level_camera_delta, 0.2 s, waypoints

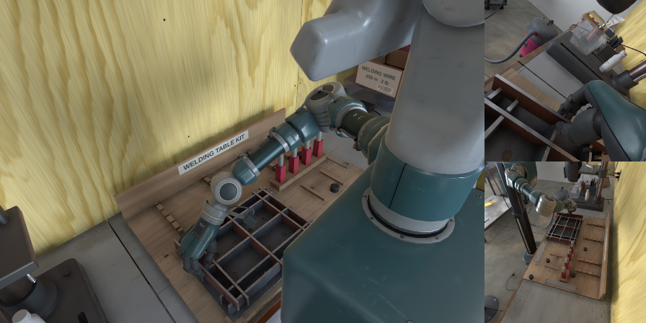R -143 674 421, -6 99 -10, -69 -11 -71, 3, tips 15 37 124, 23 55 126, 6 55 125, -10 40 62, -21 38 55. Base. Camera 749, -4 62 79, 100 6 0

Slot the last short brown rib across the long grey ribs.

R500500500500501500506t500497500i500503500m500503500r500500500l501500500 B500499500
